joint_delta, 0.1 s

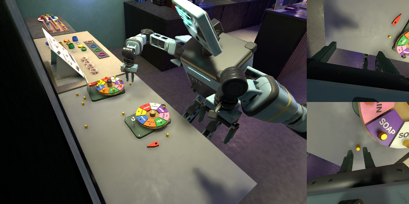R joints 128 83 -97 123 -90 89 -6, 403 -407 46, 0 0 -100, 72 -70 0, 27. L joints 151 59 -88 104 -69 111 -131, 457 329 265, 0 0 -100, 0 -100 0, 110. Torso joints 324. Base. Camera 892 523 740, -46 -60 -65, -82 58 5

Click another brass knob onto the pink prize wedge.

R496500498500497496500500 B500500500
